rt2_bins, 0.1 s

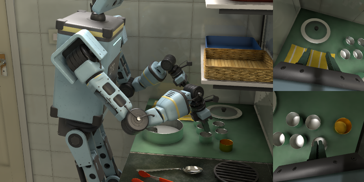R 541 -86 65, 35 19 -92, 48 -88 0, 3. L 467 235 127, 65 0 -76, -1 -100 -1, 50. Base. Camera 448 -1651 811, -14 93 -34, 99 15 0

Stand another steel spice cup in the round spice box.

0 128 128 126 128 128 128 240 128 128 128 128 128 128 138 128 128 128
